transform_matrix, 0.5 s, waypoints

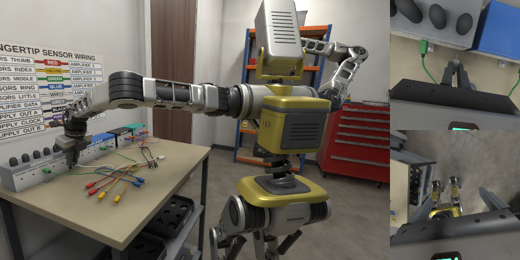R 290 -180 352, 0 0 -100, 0 -100 0, 110. L 167 741 53, 17 26 -95, 84 -55 0, 12. Base. Camera -596 425 388, 94 -20 -27, -20 -98 4
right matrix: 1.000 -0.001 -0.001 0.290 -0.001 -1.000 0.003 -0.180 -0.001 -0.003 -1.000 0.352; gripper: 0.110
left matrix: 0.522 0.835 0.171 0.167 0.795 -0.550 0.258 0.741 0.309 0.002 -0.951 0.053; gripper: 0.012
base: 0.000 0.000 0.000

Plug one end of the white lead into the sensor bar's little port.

right matrix: 1.000 -0.001 -0.001 0.290 -0.001 -1.000 0.002 -0.180 -0.001 -0.002 -1.000 0.352
left matrix: 0.509 0.835 0.210 0.164 0.773 -0.550 0.317 0.750 0.380 0.001 -0.925 0.052; gripper: 0.000
